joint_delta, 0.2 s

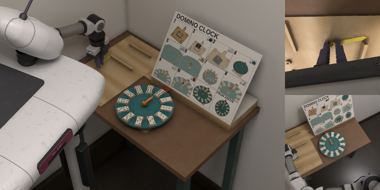R joints -59 95 106 77 82 76 77, 800 223 15, 0 0 -100, 100 -6 0, 15. Torso joints 628. Base. Camera -527 -735 1422, 62 35 -70, 47 -88 -2

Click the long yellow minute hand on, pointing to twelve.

R496518487508487516498485 B500500500
